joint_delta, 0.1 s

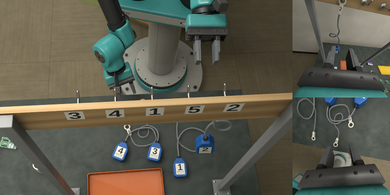R joints -16 36 124 -46 4 30, 589 -63 135, 30 36 -88, 51 -84 -17, 45. L joints -21 13 106 -111 40 -77, 676 171 593, 95 20 -25, 20 -98 -2, 31. Camera 1169 107 1379, -42 -7 -91, -20 98 2

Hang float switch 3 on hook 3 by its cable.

R467539459500591578500 L500500500499500500500
